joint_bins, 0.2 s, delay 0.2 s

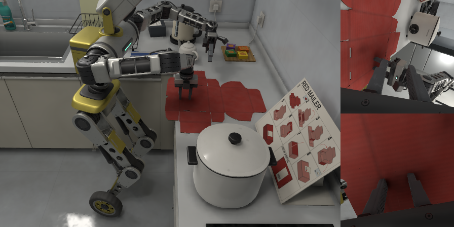R joints 100 -10 -117 85 -77 62 -15, 358 107 15, 1 0 -100, 96 26 1, 37. L joints 73 78 -85 86 -22 69 -3, 442 301 153, 16 -91 -37, 8 -37 93, 34. Torso joints 357. Base. Camera 573 -1060 896, -18 74 -64, 97 26 2

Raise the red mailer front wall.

146 130 127 159 112 119 163 88 128 128 128 128 128 128 128 78 128 128 128 128
